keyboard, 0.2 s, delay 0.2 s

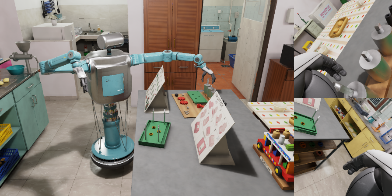R -424 572 1450, 0 100 0, 47 0 -88, 96, tips 15 -12 123, 21 106 124, 4 106 125. L 538 722 1967, 0 100 0, -92 0 39, 72, tips 15 -3 124, 24 -90 126, 7 -90 126. Base. Camera 854, 0 41 91, 100 1 0

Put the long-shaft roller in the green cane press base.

L> f10 x1
